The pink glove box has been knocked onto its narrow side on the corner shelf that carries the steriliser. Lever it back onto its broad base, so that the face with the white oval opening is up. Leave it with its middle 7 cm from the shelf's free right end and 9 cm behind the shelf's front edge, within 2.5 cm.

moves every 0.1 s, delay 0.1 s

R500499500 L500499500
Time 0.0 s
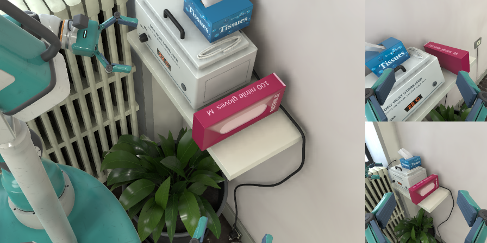C559 R530703324523507597597509476096e454680298 L482724437598519495489537408096e383685388

R500501500 L500501500
R500506500e500507500 L500506500e500507500
R500513500e500515500 L500513500e500515500
R500519500e500521500 L500519500e500521500
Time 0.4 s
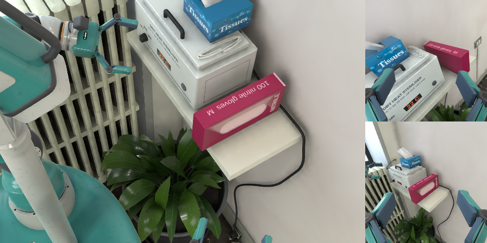C559 R530706324523507597597509476096e454681298 L482726437598519495488537408096e383686388

R500523500e501521500 L500523500e501521501
R500525500e502521500 L500525500e502521501
R500523500e501521500 L500523500e501521501
R500522500e501521500 L500522500e501521500
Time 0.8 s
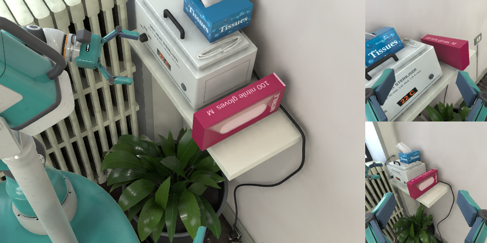C559 R530717324523507597597509476096e454692298 L482738437598519495489537408096e384697388

R499521500e500521500 L500521500e500521500
R500520500e500521500 L500520500e500521500
R500519500e500521500 L500519500e500521499
R500518500e500521500 L499518500e499521499
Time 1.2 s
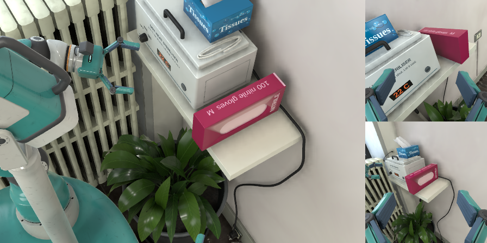C559 R530726324523507597597509476096e454701298 L482747437598519495489537408096e384706388

R500518500e500521500 L500518500e499521499
R500519500e500521500 L500519500e500521500
R500520500e500521500 L500520500e500521500
R500518500e499521500 L500518500e499522499
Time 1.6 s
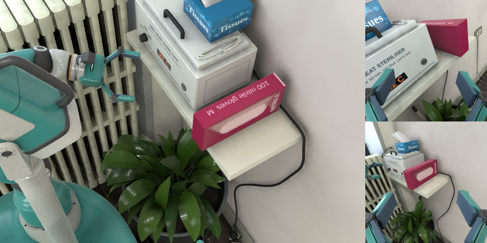C559 R530734324523507597597509476096e454708298 L482754437598519495489537408096e384712388

R500512500e498520501 L500512500e497521498
hold
hold
hold
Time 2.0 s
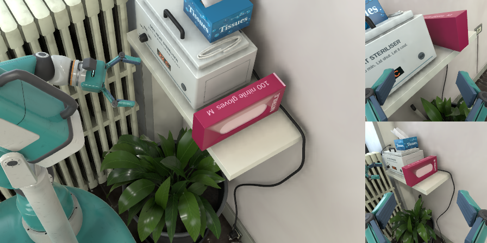C559 R530738324523507597597509476096e454715298 L482759437598519496489537408096e383720388

hold
L500500500
hold
L501499496501503501500
